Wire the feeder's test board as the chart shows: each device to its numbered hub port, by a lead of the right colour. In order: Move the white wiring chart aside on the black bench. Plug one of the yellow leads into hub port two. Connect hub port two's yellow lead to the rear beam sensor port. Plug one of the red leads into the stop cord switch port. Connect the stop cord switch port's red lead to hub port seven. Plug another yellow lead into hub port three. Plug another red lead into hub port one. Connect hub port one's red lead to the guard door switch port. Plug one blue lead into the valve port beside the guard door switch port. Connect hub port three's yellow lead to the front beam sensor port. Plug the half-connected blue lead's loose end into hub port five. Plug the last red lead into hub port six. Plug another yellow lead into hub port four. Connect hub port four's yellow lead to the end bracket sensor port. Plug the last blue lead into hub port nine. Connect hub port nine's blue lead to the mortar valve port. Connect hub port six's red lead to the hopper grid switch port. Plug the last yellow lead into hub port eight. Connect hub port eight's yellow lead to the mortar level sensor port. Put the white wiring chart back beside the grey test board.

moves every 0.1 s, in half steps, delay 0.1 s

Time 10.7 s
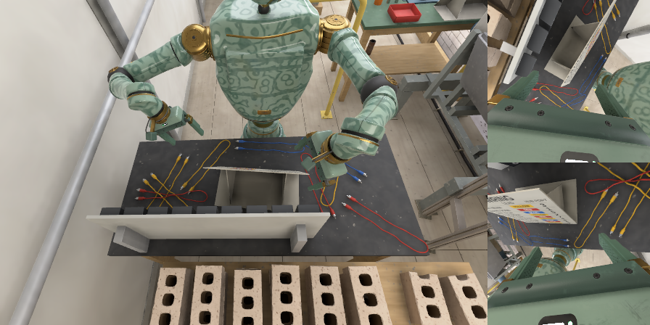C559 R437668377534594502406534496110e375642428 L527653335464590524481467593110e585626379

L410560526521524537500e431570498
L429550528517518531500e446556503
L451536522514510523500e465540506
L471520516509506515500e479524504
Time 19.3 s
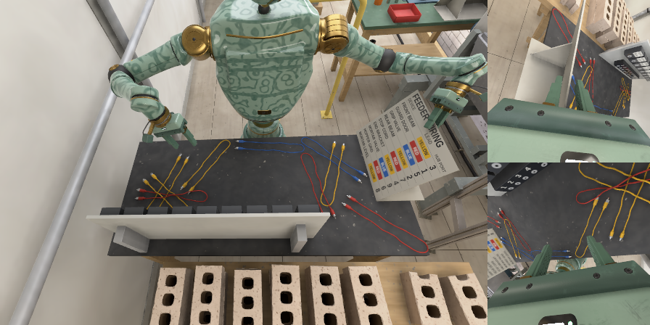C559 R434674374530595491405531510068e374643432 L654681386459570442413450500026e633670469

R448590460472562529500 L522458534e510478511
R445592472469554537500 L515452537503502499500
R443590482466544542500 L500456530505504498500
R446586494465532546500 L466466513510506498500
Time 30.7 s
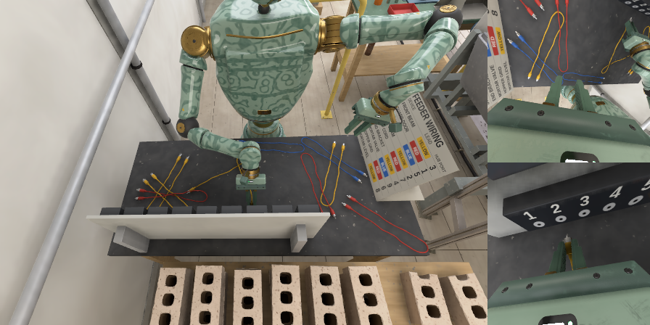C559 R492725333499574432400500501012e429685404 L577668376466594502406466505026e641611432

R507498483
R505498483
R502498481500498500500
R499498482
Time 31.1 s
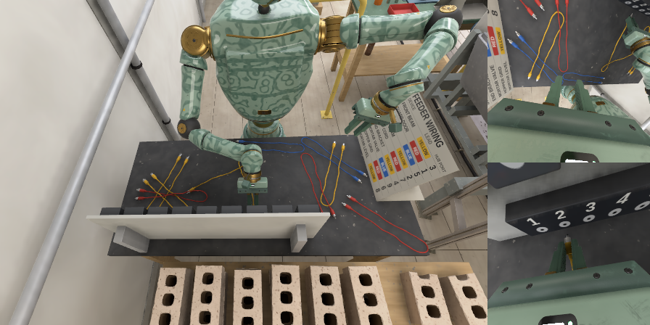C559 R493725329499574433400500501012e431683402 L577668376466594502406466505026e641611432

R499498482
R500498480
R501498478
R500498476
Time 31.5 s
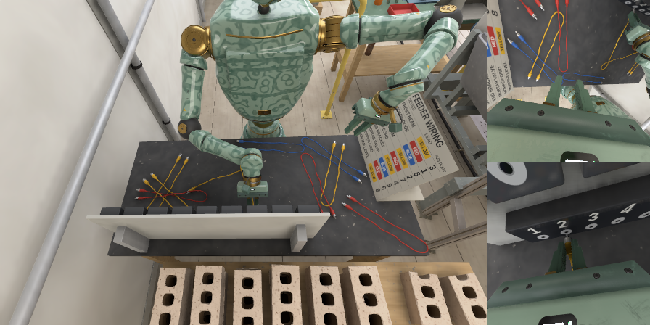C559 R493725324499574433400500500012e432681400 L577668376466594502406466505026e641611432

R500498474
R499498478
hold
hold
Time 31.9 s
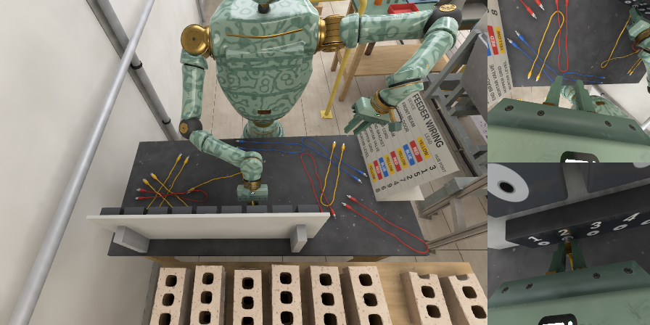C559 R493725322499575433400499500012e434680398 L577668377466594502406466505026e641611432

hold
R501500494
R500500500498500499514
hold
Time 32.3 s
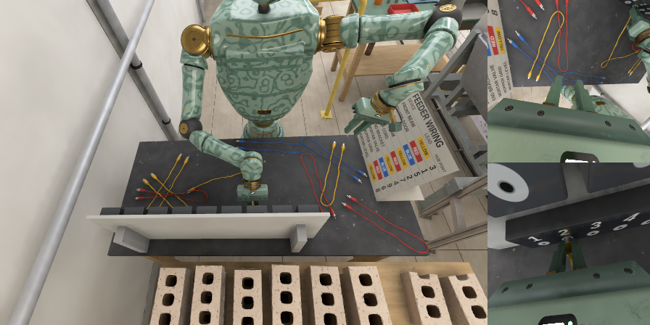C559 R493725322499574433400499500017e433680399 L577668377466594502406466505026e641611432

hold
hold
R498498504
R500494509
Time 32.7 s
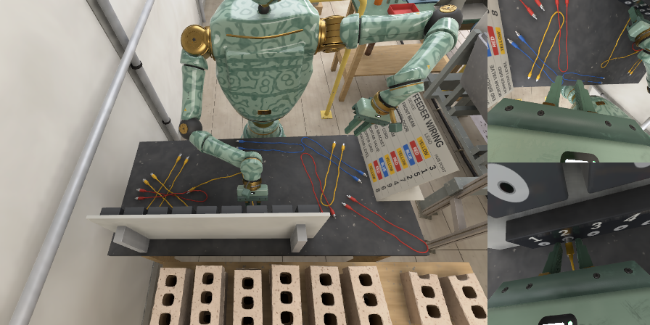C559 R493725321500574433400500500026e433680399 L577668376466594502406466505026e641611432

R499484517
R500472535
R499464552e479508513
R496460570500502500500e478514521
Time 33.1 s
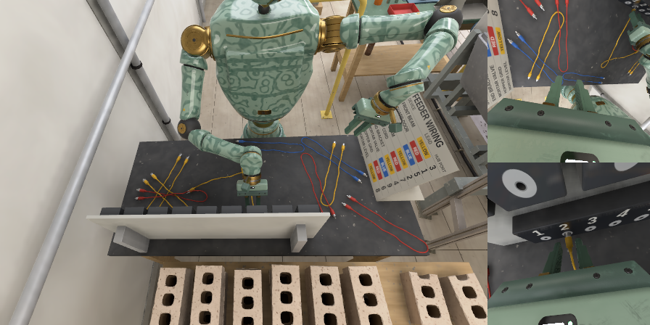C559 R493722325500574433400500500026e431681400 L577668376466594502406466505026e641611432

R489464580502506501506e478522530
R467476577502516501500
R440492563504526500500
R414508548509536500500
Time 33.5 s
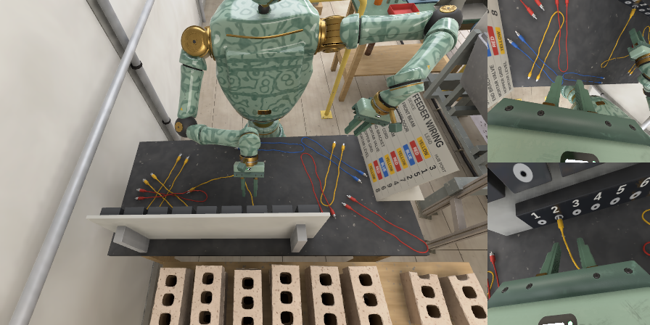C559 R488714342495575434400500507032e426685406 L577668377466594502406466505026e641611432

R392518538511546500500e470524548
R384524532510548498500e469518547
R382524530510550498500e468516549
R382524531510550498500e470514548
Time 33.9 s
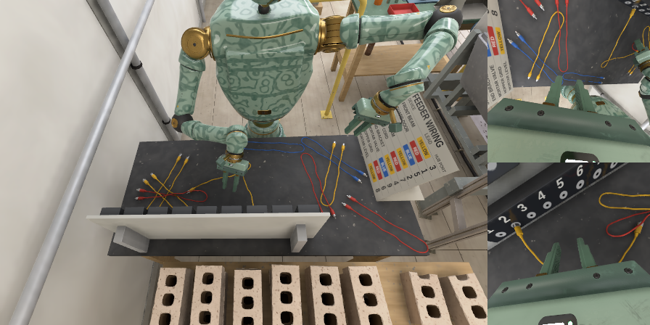C559 R466718350478579443407501537032e420690416 L577668376466594502406466505026e641611432

R384524532508550497500e469510547
R386524531509548495500e469508546
R384524530509548495500e468504543
R390524528507546494500e470500539
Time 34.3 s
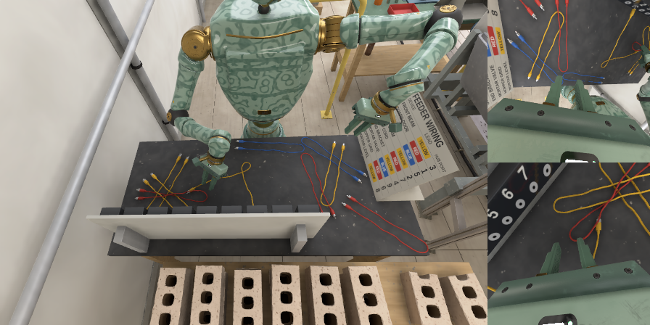C559 R443723356463584459426500567032e413692426 L577668376466594502406466505026e641611432

R399520526505544493500e472496534
R423514521504534495500e479494524
R448510514503522497500
R474504509503510499500
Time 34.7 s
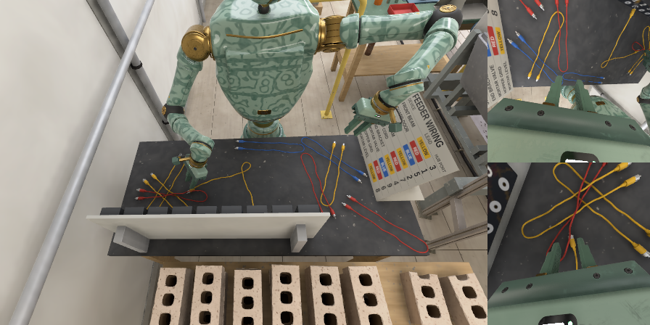C559 R424726361457586473446500584032e407692433 L577668376466594502406466505026e641611432

hold
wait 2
R500500500
hold
hold
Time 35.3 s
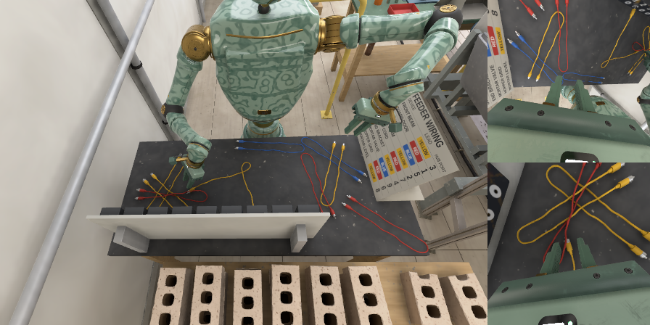C559 R422727361457587475449500586032e406691434 L577668376466594502406466505026e641611432

hold
R506512501500498500489
R512528503500494500500
R515542505500492500500
R515548505498490499500
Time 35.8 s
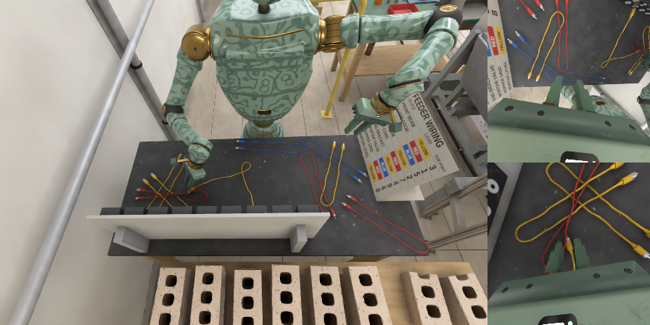C559 R423730362457587474447499585021e406691435 L577668376466594502406466505026e641611432

R512548503
R507538503500496500500
R504526502
R500518500e494496498
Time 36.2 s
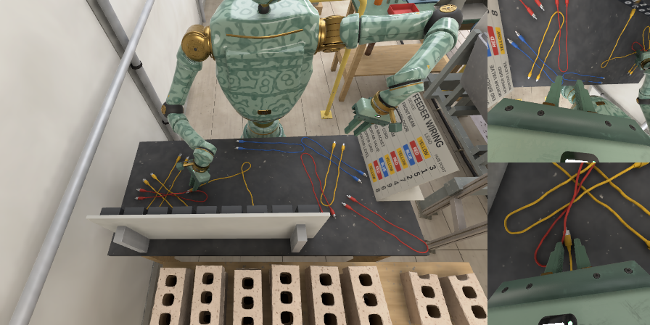C559 R426739362459587472443500582021e406692436 L577668376466594502406466505026e641611432

R500510500
hold
R494506498
R488506493
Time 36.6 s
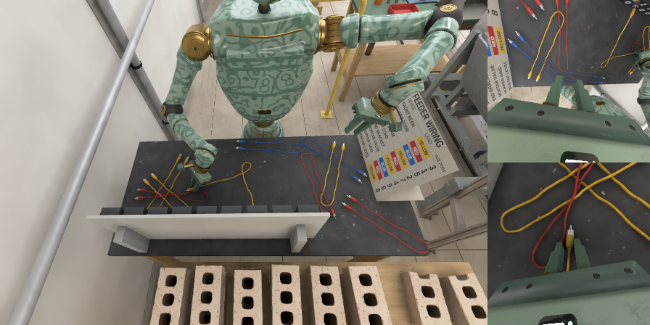C559 R426741362458586471443500582021e405691435 L577668377466594502406466505026e641611432

R483506488
R481506488
R484508491
R489512495
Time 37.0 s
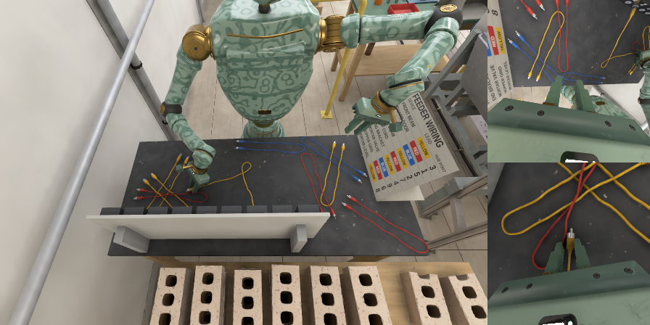C559 R424741361459587471443500582021e404690435 L578668377466594502406466505026e641611432

hold
R492512499501502503479
hold
R491512500
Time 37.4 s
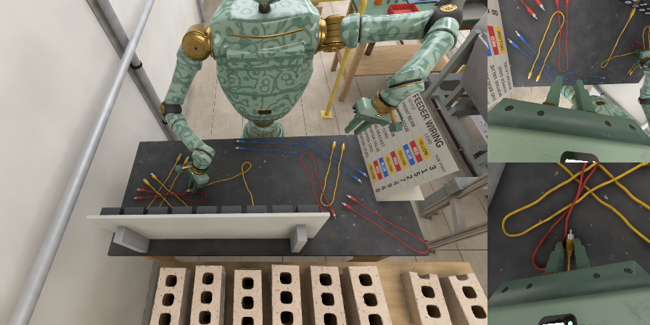C559 R424741360460587471443501582021e404690435 L578668377466594502406466505026e641611432

hold
hold
hold
hold
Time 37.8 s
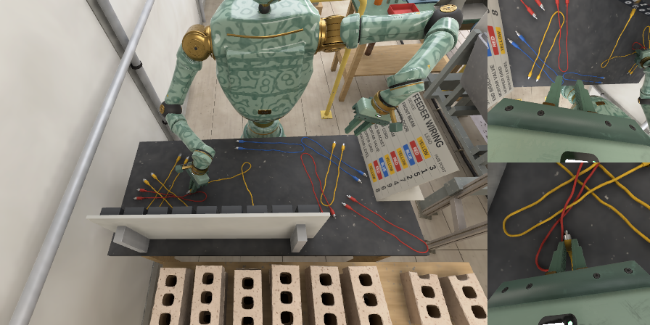C559 R424741360459586470443501582012e404690435 L578668377466594502406466505026e641611432

hold
hold
hold
R491500500
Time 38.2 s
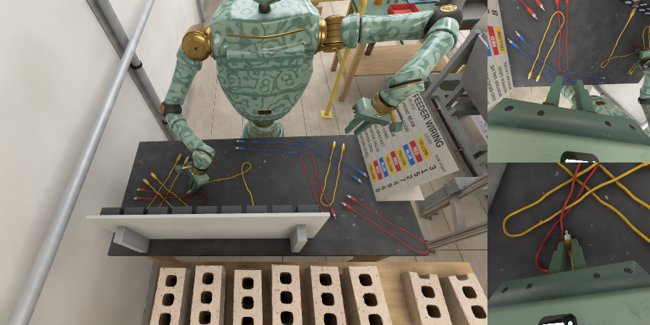C559 R424741360459586470443501582012e404690435 L578668377466594502406466505026e641611432

R491488500
R496466498502498501500
R508444497500494500500
R529434493500486500500e503496484
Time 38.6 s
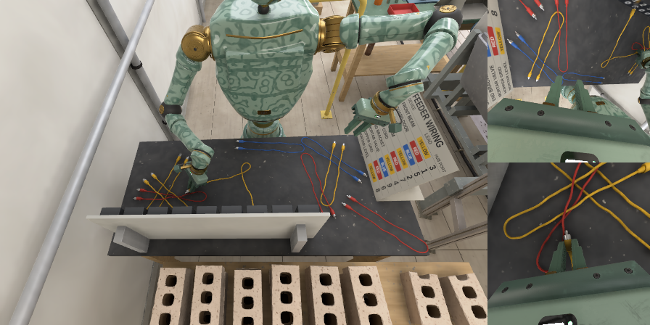C559 R423738360459587471443500582012e404690435 L577668376466594502406466505026e640611432

R549434487500476500500
R569436477499466502500
R584440473499458502500
R592438470500454500500
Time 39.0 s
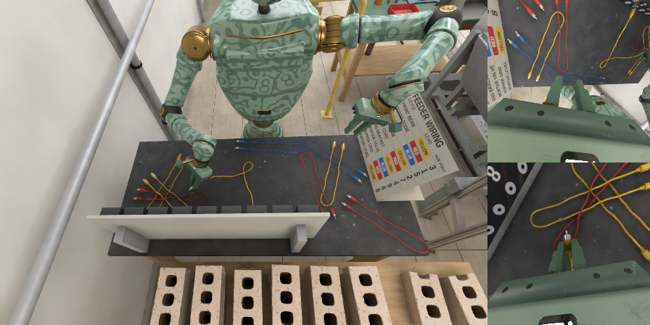C559 R432725357464586465430500571012e406690430 L577668376466594502406466505026e641611432

R593438471500452500500e531492448
R594440469500452500500e533488444
R593440471500454500500e535486445
R593440471498454499500
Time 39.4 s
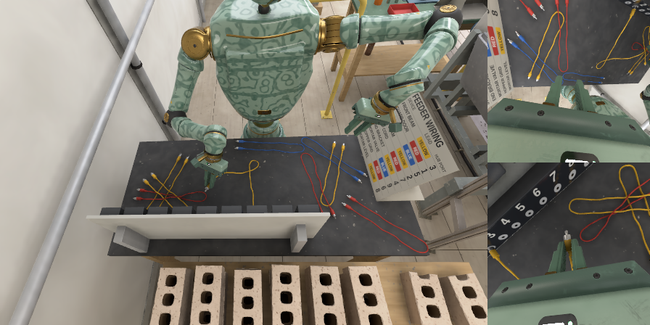C559 R452712351477586455410499544012e413689420 L577668376466594502406466505026e641611432

R592440470498454499500
R583446464500458500500
R568456460501464498500
R546472450499476497500
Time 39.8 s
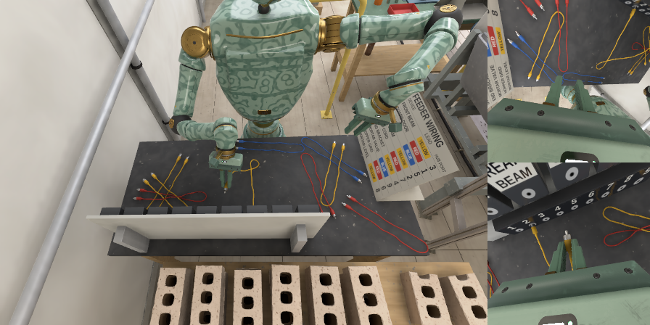C559 R471700344493586450401499513012e422685408 L577668376466594502406466505026e641611432

R522488444498488499500
R507496453498496499500
R500500470
R496500485
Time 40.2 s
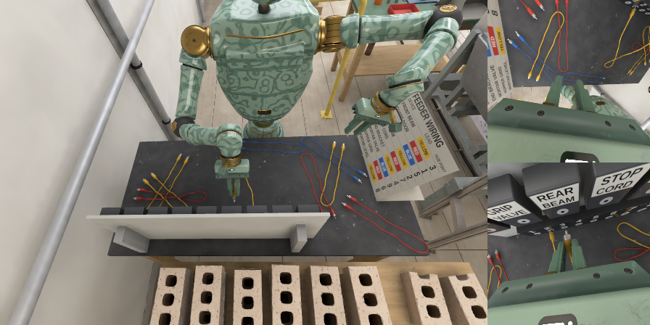C559 R477696334499586449400499501012e426680401 L577668376466594502406466505026e641611432

R498500495
hold
hold
R499500502
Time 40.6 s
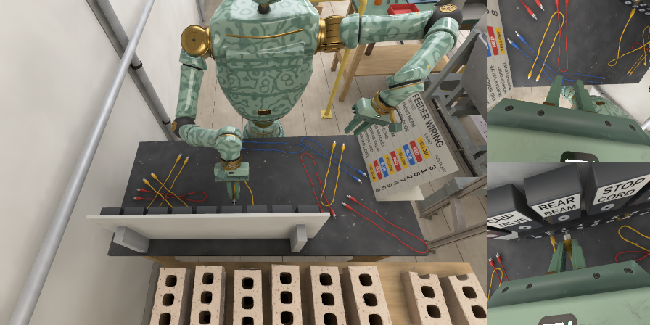C559 R477696331499586449400500501012e427680400 L577668376466594502406466505026e641611432

hold
hold
hold
hold
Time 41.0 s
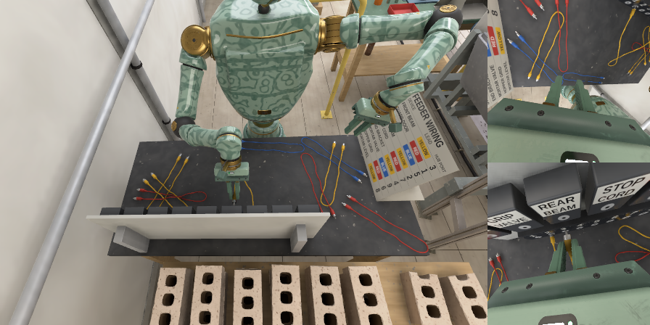C559 R477696331499586449400500501012e427680400 L577668376466594502406466505026e641611432

hold
hold
hold
hold
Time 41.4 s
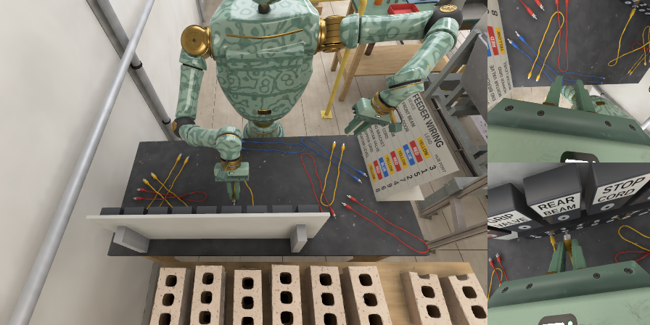C559 R477696331499586449400500501012e427680400 L577668376466594502406466505026e641611432

hold
hold
hold
R499498493
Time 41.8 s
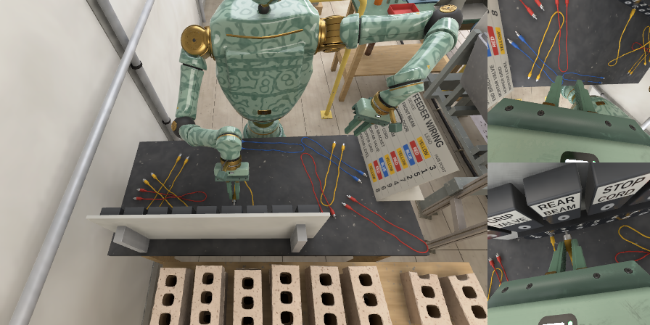C559 R477696331499586449400500501012e427680400 L577668376466594502406466505026e641611432

R497496488503500499500
R497496486
R499498487
R500498485
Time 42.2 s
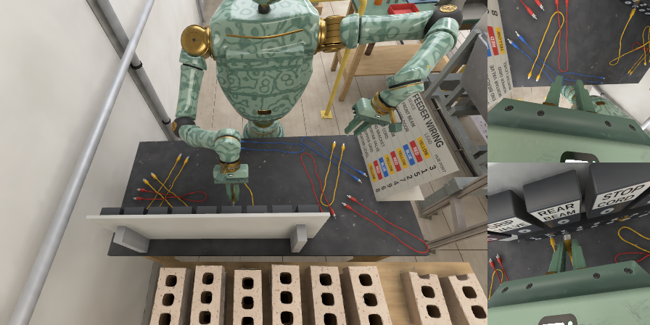C559 R477696329499587450400500501012e427679399 L577668376466594502406466505026e641611432

R501498483
R500500480
R501500478
R500498476
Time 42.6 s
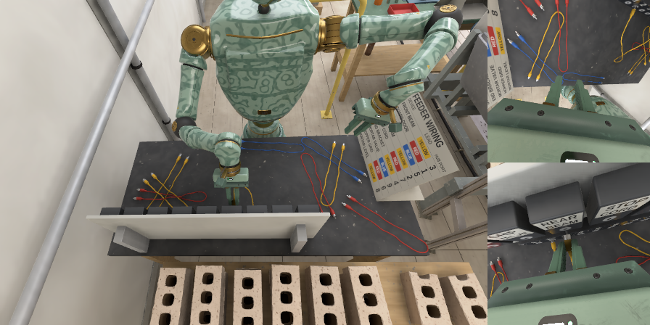C559 R477696326499587450400500501012e428677398 L577668376466594502406466505026e641611432

R499498473
R499498478
R498498484
R498498484496500500500
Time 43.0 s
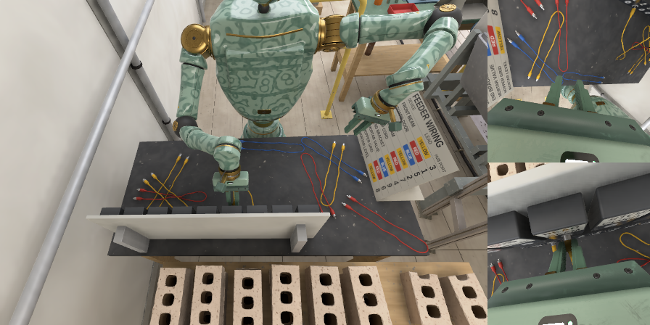C559 R477696323499587452400500501012e430676396 L577668377466594502406466505026e641611432

hold
hold
hold
hold
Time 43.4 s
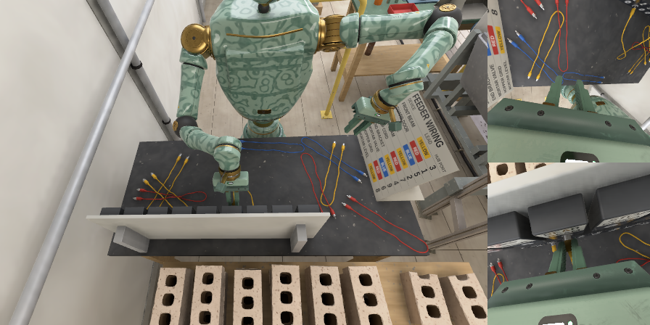C559 R477696323499588452400499501012e430675396 L577668377466594502406466505026e641611432

hold
hold
hold
hold
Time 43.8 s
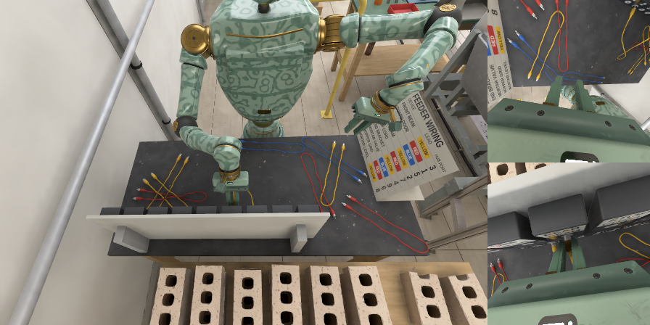C559 R477696323499588452400500501012e430675396 L577668377466594502406466505026e641611432

hold
hold
hold
hold
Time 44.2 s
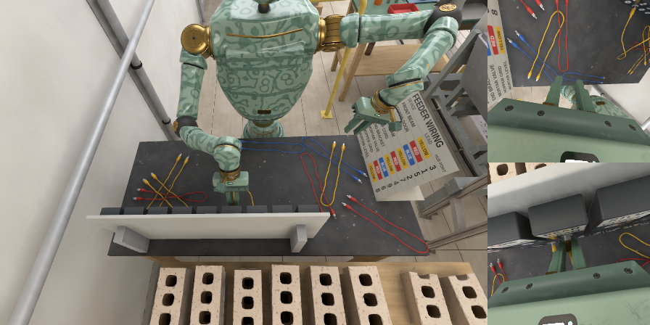C559 R477696323499588452400500501012e430675396 L577668377466594502406466505026e641611432

hold
hold
hold
hold
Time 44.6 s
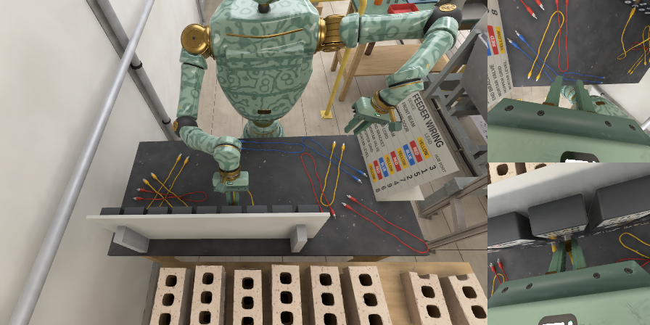C559 R477696323499588452400500501012e430675396 L577668377466594502406466505026e641611432

hold
R501500494
R500500500496500500514
hold
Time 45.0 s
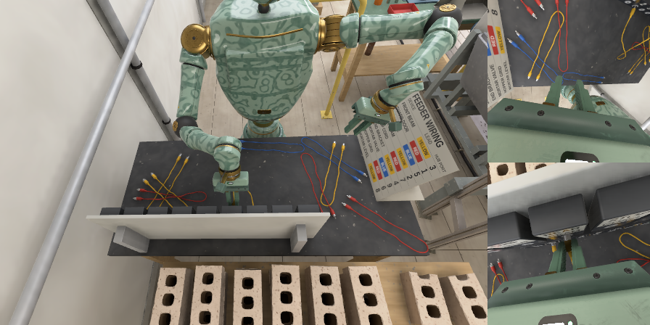C559 R477696323499587451400500501012e430676396 L577668377466594502406466505026e641611432

R501500503
hold
hold
R499494506
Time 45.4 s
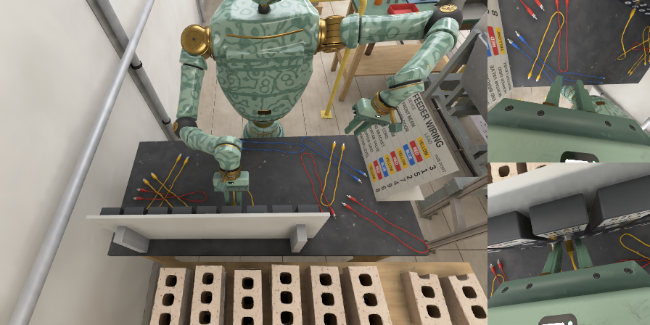C559 R477696323499587450400499501026e429676396 L577668376466594502406466505026e641611432

R499488513
R500474526
R500462539
R499448552
